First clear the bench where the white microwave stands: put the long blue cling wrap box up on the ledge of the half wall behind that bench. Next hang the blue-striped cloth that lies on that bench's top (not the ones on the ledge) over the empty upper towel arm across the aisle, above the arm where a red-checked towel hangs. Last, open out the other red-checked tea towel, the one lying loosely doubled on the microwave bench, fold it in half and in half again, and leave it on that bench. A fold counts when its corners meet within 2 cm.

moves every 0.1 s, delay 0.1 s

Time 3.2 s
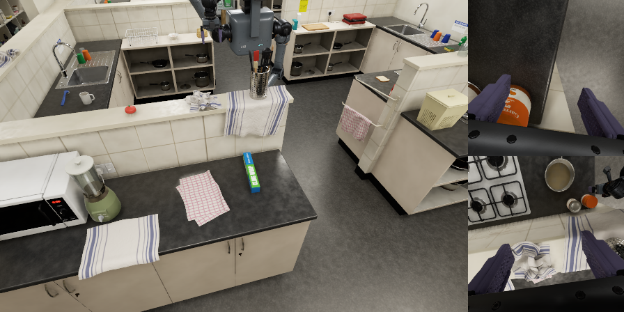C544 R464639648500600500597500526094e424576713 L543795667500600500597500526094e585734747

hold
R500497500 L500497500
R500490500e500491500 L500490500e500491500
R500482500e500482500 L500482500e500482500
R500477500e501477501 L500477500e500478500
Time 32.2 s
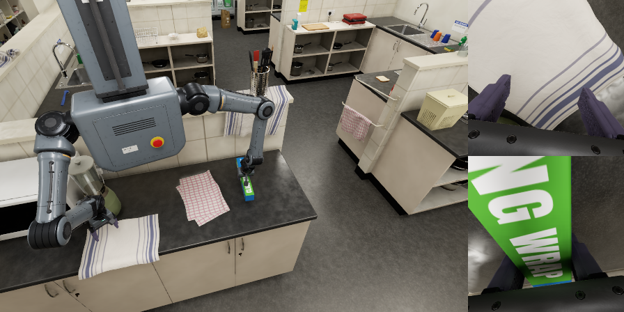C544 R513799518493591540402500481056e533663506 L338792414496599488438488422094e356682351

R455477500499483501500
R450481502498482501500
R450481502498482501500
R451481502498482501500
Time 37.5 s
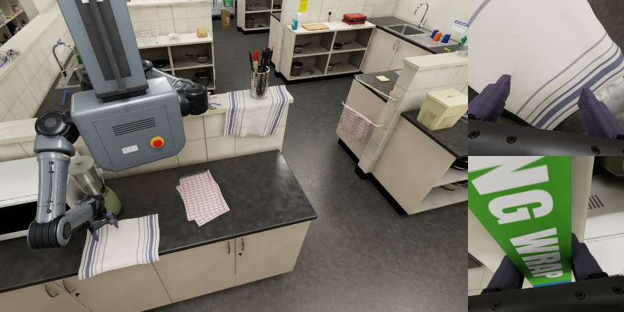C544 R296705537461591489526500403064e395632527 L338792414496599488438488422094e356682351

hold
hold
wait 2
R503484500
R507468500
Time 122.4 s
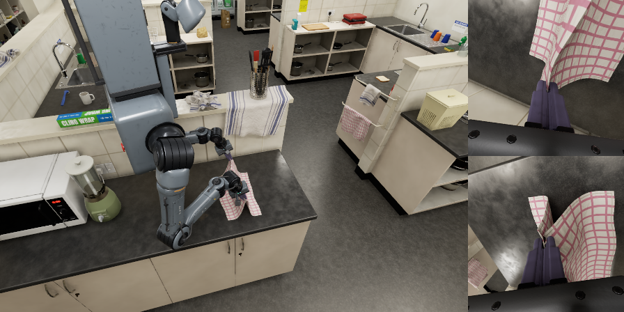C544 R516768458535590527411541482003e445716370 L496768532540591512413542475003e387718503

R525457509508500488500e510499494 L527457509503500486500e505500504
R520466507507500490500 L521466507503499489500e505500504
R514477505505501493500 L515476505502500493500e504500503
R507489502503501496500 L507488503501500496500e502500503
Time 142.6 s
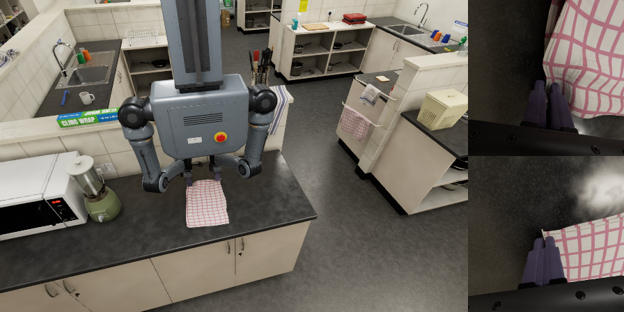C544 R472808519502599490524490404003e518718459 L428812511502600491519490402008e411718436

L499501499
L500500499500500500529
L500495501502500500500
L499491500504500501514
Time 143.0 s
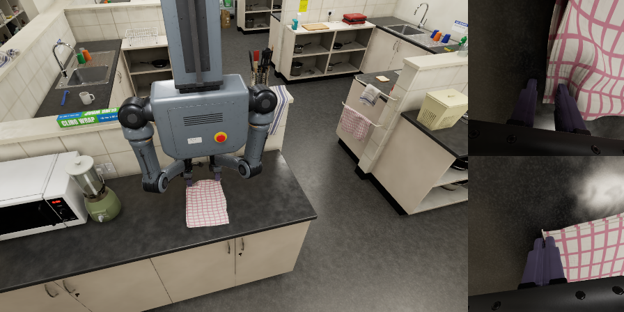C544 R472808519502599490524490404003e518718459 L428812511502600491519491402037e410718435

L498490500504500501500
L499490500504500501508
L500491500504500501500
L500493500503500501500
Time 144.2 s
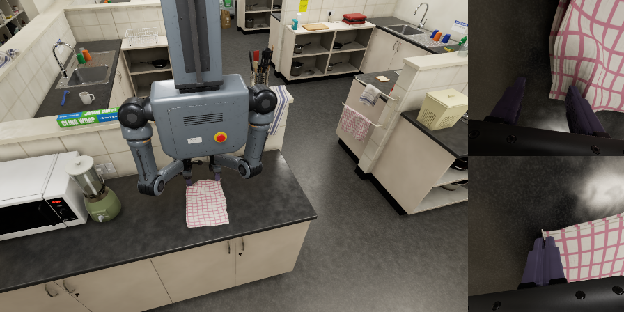C544 R472808519502599490524490404003e518718459 L427808514500600500519500402057e408718434

L498508509
L498505508
L499497505
L500489500
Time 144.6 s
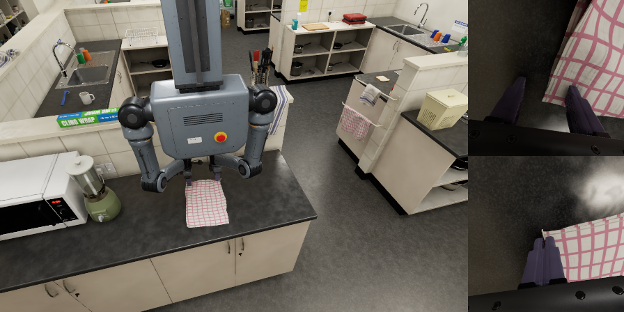C544 R472808519502599490524490404003e518718459 L426811518500600500519500402057e409718437

L501486494
L502488489
L502492487
L502496488
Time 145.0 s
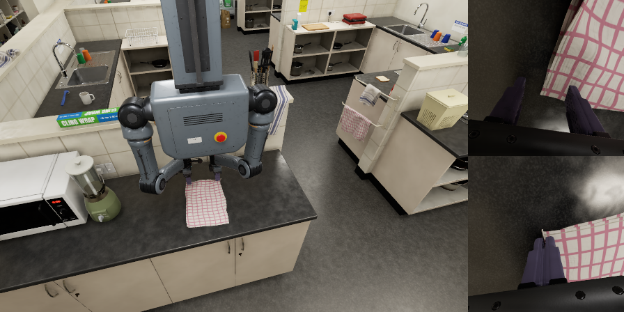C544 R472808519502599490524490404003e518718459 L427805515500600500519500402057e407718432

L502498493
hold
hold
hold
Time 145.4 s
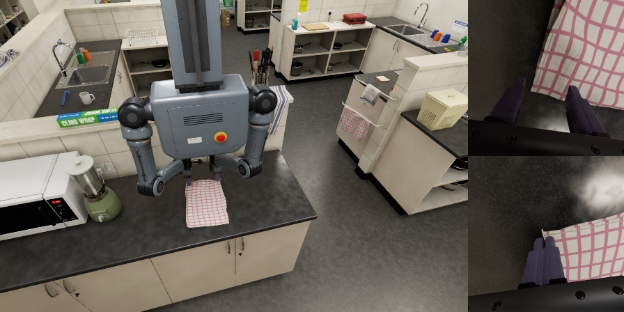C544 R472808519502599490524490404003e518718459 L427805512500600500519500402057e407717430

L498505499498502500500
L498509499497503500500
L499512500497502500500
L500514500e501501508
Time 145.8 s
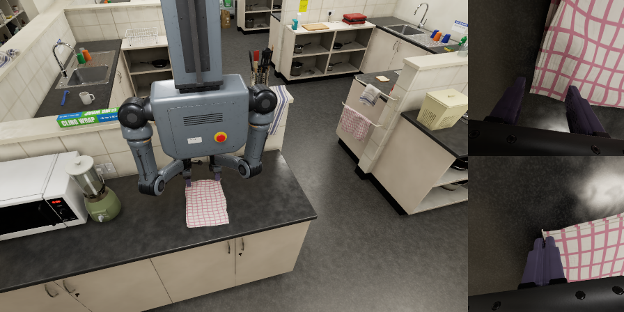C544 R472808519502599490524490404003e518718459 L427808512500600497516497401057e408718433

L500514500e500501506
L499513499e501501504
L500508500e502500503
Le500500501
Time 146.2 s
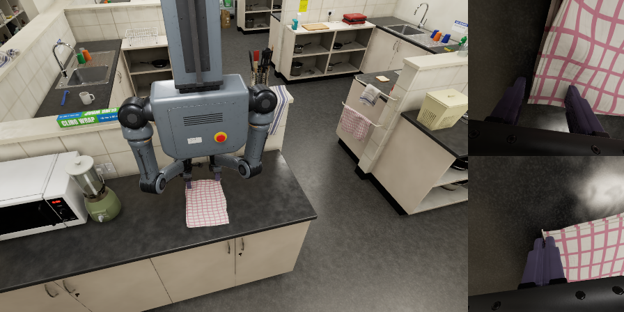C544 R472808519502599490524490404003e518718459 L427812512500600496516496401056e408718435

hold
hold
L500504500500501500490
hold
hold
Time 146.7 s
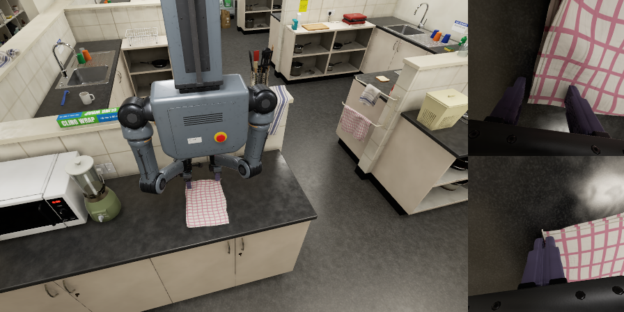C544 R472808519502599490524490404003e518718460 L427812512501600497516497401056e408718435

hold
L500504499500500500490
L500504497500500500490
L500504495500500500490
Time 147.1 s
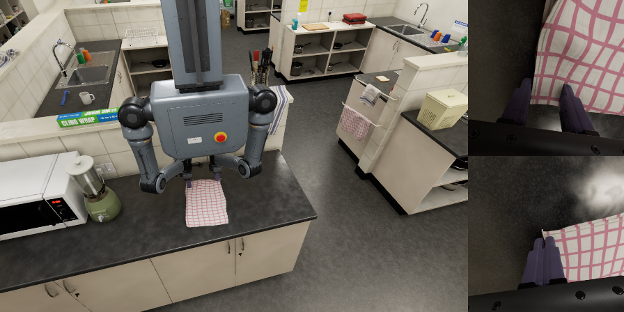C544 R472808519502599490524490404003e518718460 L427812512501600496515496401038e409718435

L501504492499500500490
L501504489498500500490
L501504488497500500490
L501504488497500500490
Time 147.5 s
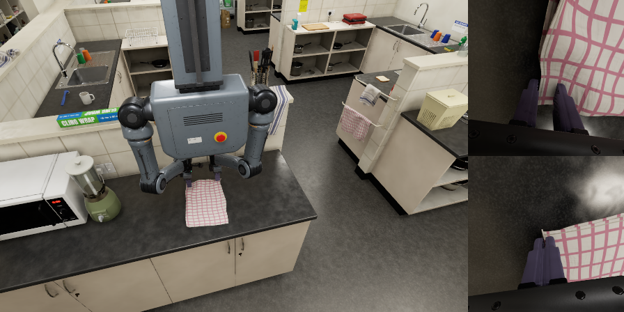C544 R472808519502599490524490404003e518718459 L427812511501600495515495401023e409718434

L501504489497500500490
L501506487497500500491
L502505488498500500491
L501507488499500500493
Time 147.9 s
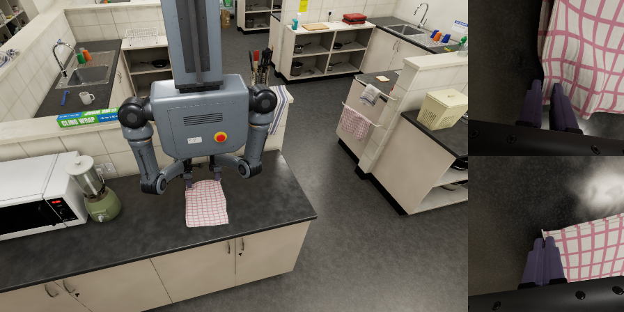C544 R472808520502599490524490404003e518718459 L428812508502600492516491402014e409718433

L501507491499500500493
L500507494499500501493
hold
hold
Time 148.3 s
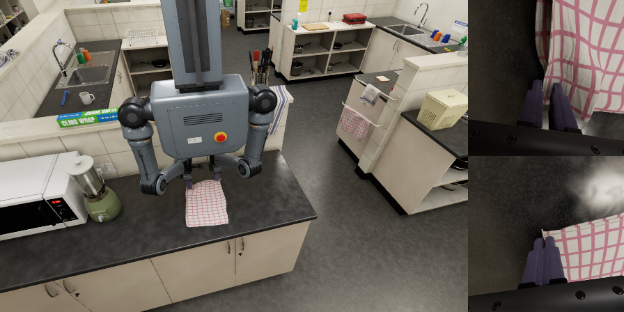C544 R471808519502599490524490404003e518718459 L428812507502600490516490402014e409718432

hold
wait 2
L499507495497500500500
L499506495493500499500
L500505496490501499500
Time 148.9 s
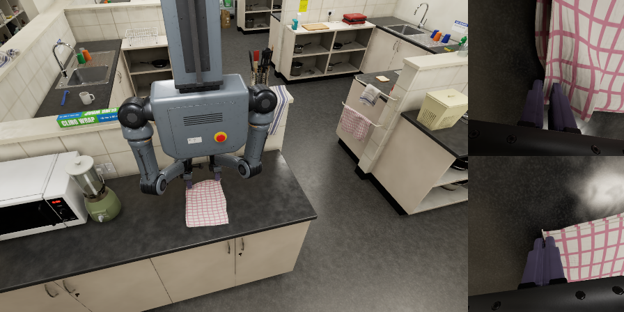C544 R472808519502599490524490404003e518718459 L428812507502599487516487402013e411718434

L500504496489501499500
L499503497490500499500
L499502498491500499500
L500502498492500499495
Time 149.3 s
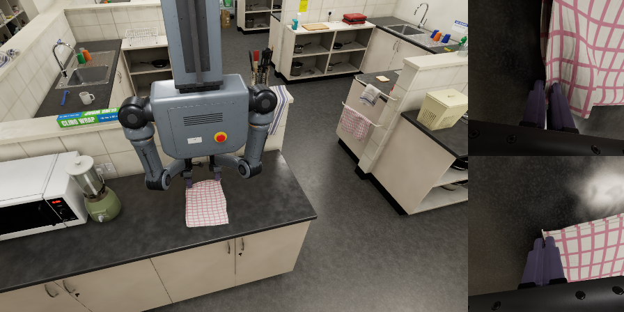C544 R472808519502599490524490404003e518718459 L428812507504597474515474405010e413719440

L500501498494500499500
L500501498
hold
hold
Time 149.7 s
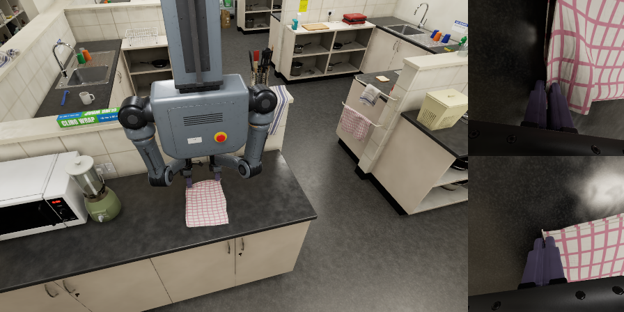C544 R472808519502599490524490404003e518718459 L428811507506594466514466407008e415719445

hold
hold
R502496496498501499500 L500495497501499500500
R502489493496502498500 L501487494502498500500
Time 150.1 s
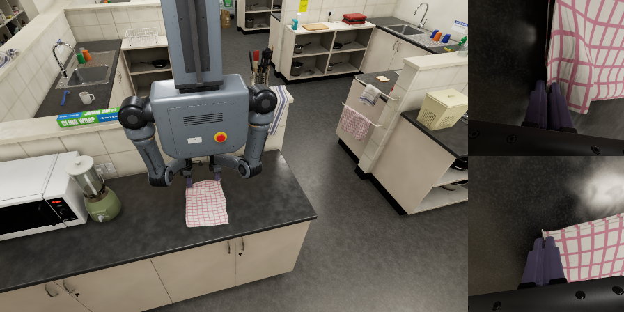C544 R472808519503599489524489403003e518718459 L428810506506594466515465407005e415719444

R502485491495502498500 L502483493503498499500
R502483492495503498500 L501482494502498499500
R501484494495503498500 L501482495502498500500
R501487495496502499500 L501485496
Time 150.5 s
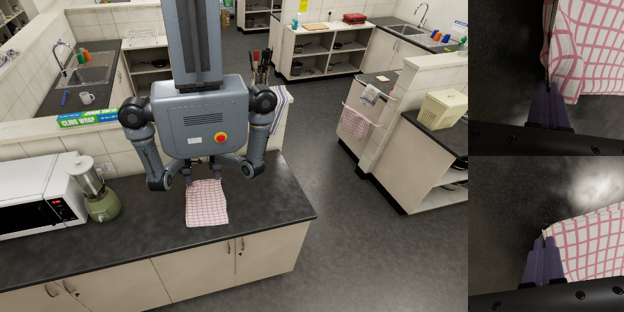C544 R473801515505598482519482404003e522718461 L429802504507595470517469407003e415718436

R501492497 L500492498
R500498498499500500500 L500497499500500499500
R499500500499500500500
hold
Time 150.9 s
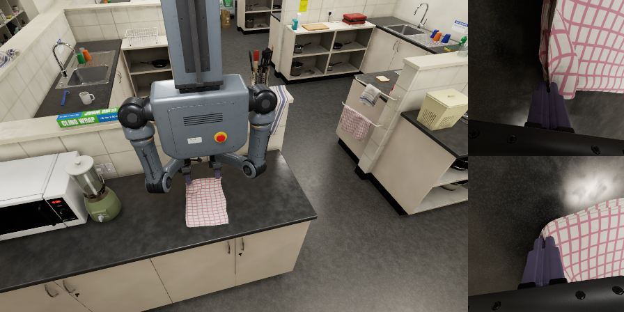C544 R473799515505598480518480404003e523718461 L429800503508595470517469406003e415718435

hold
R502489491497501500500 L502489495500501501500
R504477481495502500500 L503477488499502501500
R506473476494502499500 L503472483498502501500
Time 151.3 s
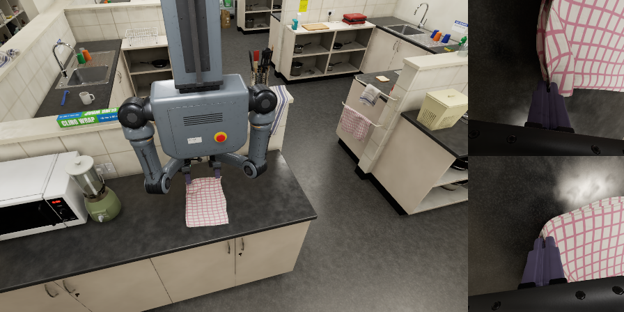C544 R473793511505597477517476404003e527718460 L430794501507595470516469406003e413717431

R506472475493502499500 L503472482498502501500
R506472474493502499500 L503472481498502500500
R505474472494502500500e521498498 L504474477497501500500e497494480
R505477471495501500500e520497497 L504478474497501500500e498493479
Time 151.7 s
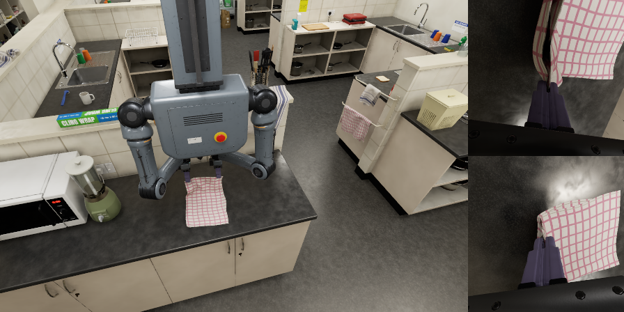C544 R476781499505595468514468406003e536717459 L431782492505594467514466407003e410715423

R505480470495500499500 L503480473497501500500
R504482470495500499500 L504482471496500500500
R503483471495500499500 L504483471496500500500
R503485474496500500500 L503485474496500499500
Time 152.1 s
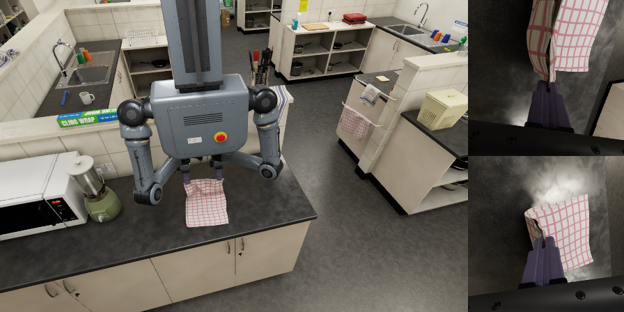C544 R478773486506592462513461409003e544716457 L433774479505592462513462409003e408712413

R503489479497500500500 L502489480497500499500
R502494489 L502494489498500500500
R500498497
hold
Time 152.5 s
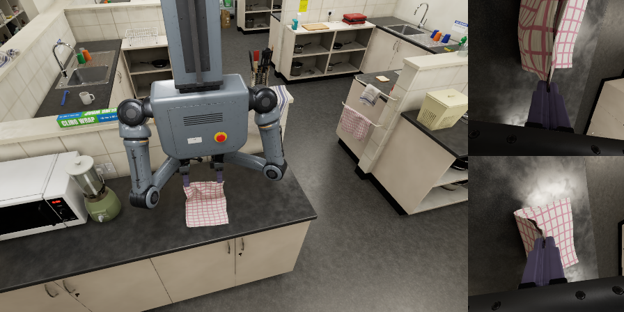C544 R479770481506591460513459410003e547715455 L434770474506591460513459410003e408710409

L500500500
hold
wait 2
R502505489 L502505489
R503510477 L503511477
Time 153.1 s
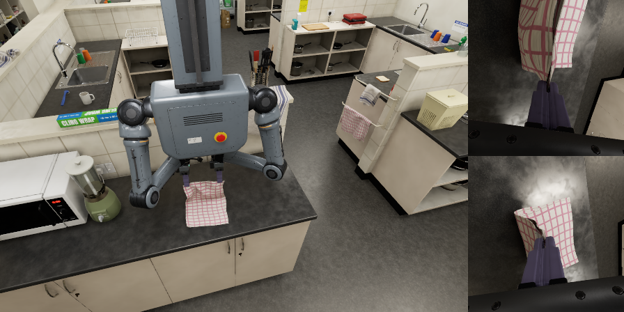C544 R479770481506591460513459410003e548714454 L434771474506591460513459410003e407709408

R504513470 L504514470
R503514473 L503514473
R503515476499500500500 L503515476499500500500
R503516477498500500500 L503517478
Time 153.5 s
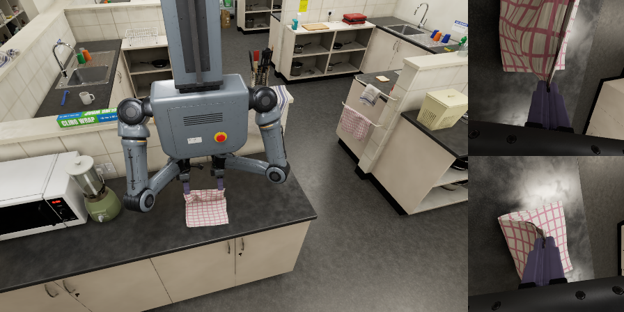C544 R481776469506591459513459410003e550711445 L436777462506591459513459410003e405705400

R503516481498500500500 L503517481498500499500
R502515484498500500500 L502514485
R501509491 L501508492499500500500
hold
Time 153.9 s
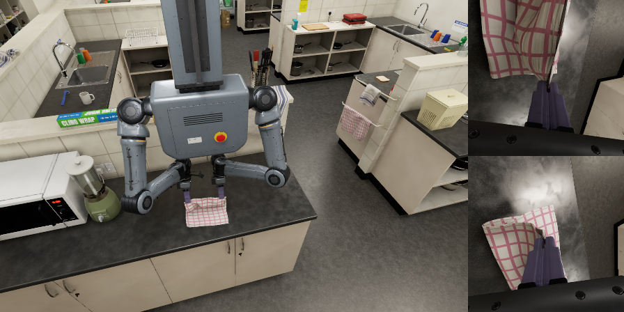C544 R482782460506590457513456411003e547709438 L437783454506590457513456411003e405703397

hold
L500500500
hold
hold
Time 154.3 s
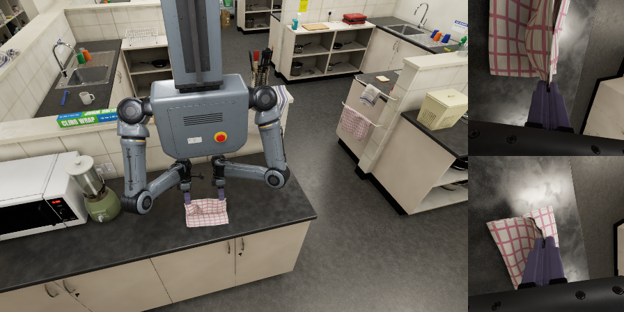C544 R482783460506590457513456411003e547709438 L437784454506590457513456411003e405703397

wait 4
R499492507e505504513 L499491507
R498483515501500500500e509507521 L498483515502500500500
R498480521502500500500 L498480520503500500500
R498482519502500500500 L498481519502500500500
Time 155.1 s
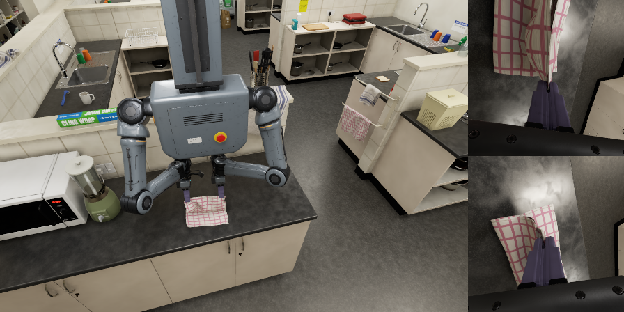C544 R481778465506591458513458410003e550711445 L436779458506591459513458410003e404704399

R497485521502500500500 L497484521502500500500e503506510
R496487524503500500500 L497488524503500501500e504508512
R496491526503500500500 L497491526503500501500e504509516
R497495527502500500500 L497494527502500500500
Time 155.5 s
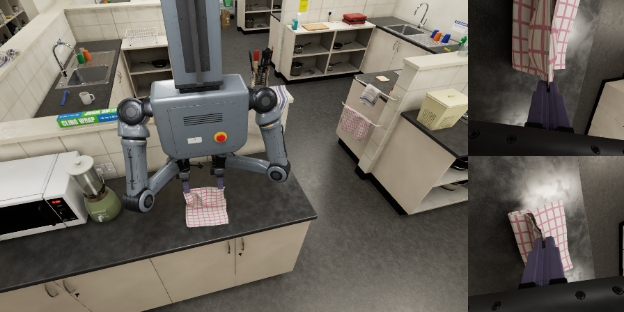C544 R480772473506592461513461409003e551713452 L435773466506592462513461409003e405706402

R496498527502500501500 L496498528502500500500
R497501526 L496501527
R497505526 L496505526
R497508525 L497508524
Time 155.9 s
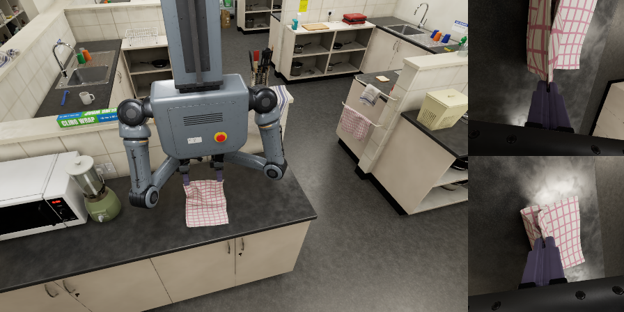C544 R478771486505593464513464408003e545716457 L433772480505593464513464408003e408712413

R497510521 L497510520
R498512516 L498512516
R498513513 L499513513
R498512511 L499512511
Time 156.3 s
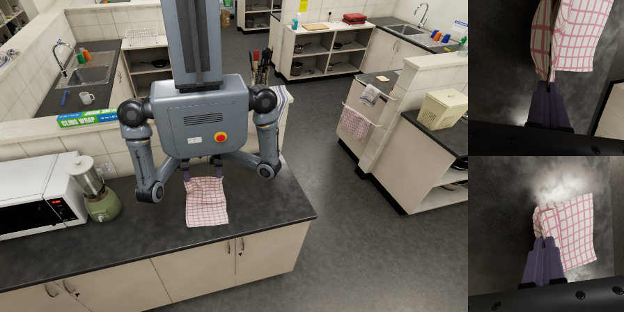C544 R477776495505593464513464408003e539717459 L432777488505593464513464408003e410715421

R499507506 L499508506
hold
L500500500
hold
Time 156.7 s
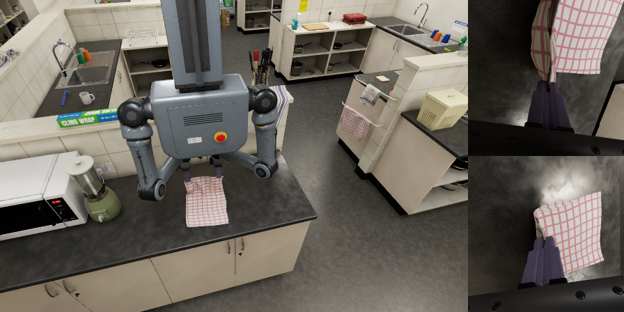C544 R476778497505593464513464408003e537717459 L432779490505593464513464408003e411715422

hold
hold
hold
R501500498 L500500498
R502498489e508499499 L501499488
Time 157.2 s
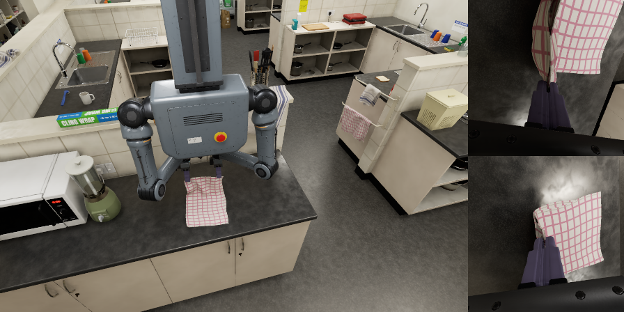C544 R477778497505593464513464408003e537717459 L432779490505593464513464408003e411715422

R503495478 L503497478
R503494473499500500500 L504497473499500500500
R503496472498500500500 L504498473498500500500
R504499472498501499500 L503501473
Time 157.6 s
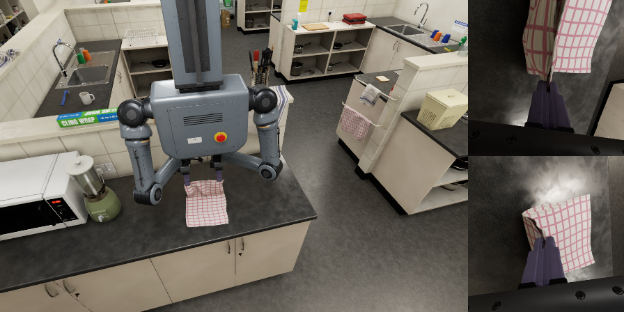C544 R478776486505593463514463408003e543716455 L433778480505593463513463408003e408712413

R504501472498501499500 L504503472498501499500
R504505472497501500500 L504505473497501499500
R503507474497500500500 L504507475
R503509476497500500500 L503508477498500500500
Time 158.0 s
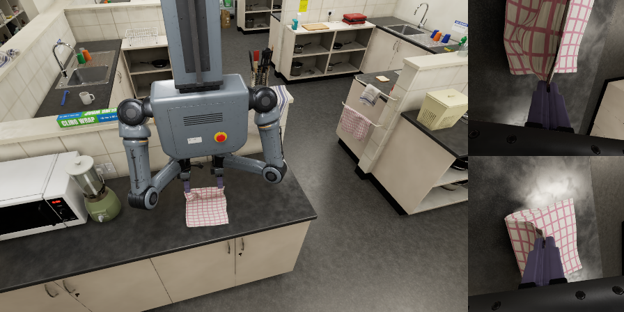C544 R480778474505591460512459409003e546713448 L435780468506592460512460409003e407708405

R503510479 L502509480497501500500
R503511481498501499500 L502511482497501500500
R502512483497501499500 L502512483498500500500
R501512484 L502511483498500500500
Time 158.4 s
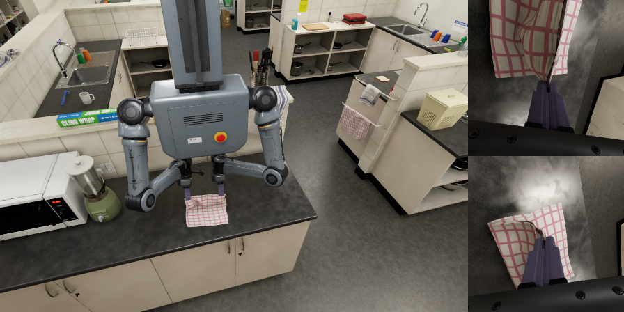C544 R481783466506590456511456411003e545711441 L436785459505590457511457411003e406706402

R502511485498500500500 L502509485498500499500
R502506491 L502506492
L500502498499500500500
hold
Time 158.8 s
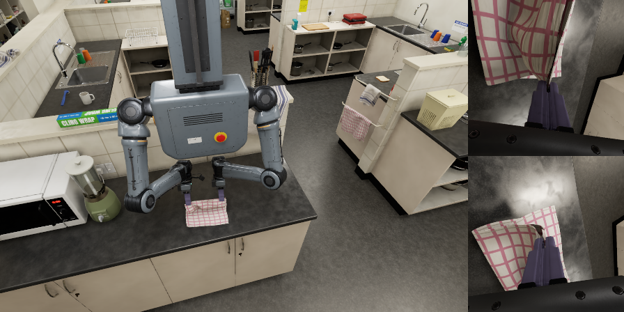C544 R482786461506589455511455412003e543710437 L437788455506589455511455412003e407705400

R500500500
hold
hold
hold
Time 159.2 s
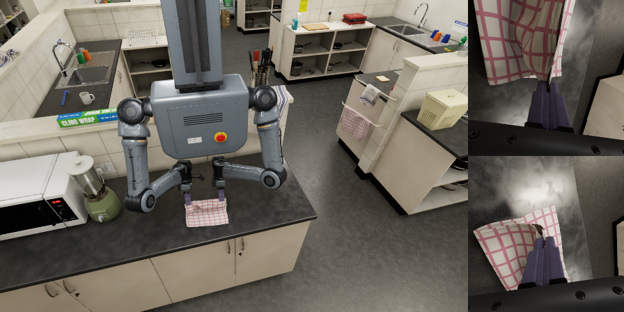C544 R482786461506589455511455412003e543710437 L437788455506589455511454412003e407705400

hold
hold
hold
hold
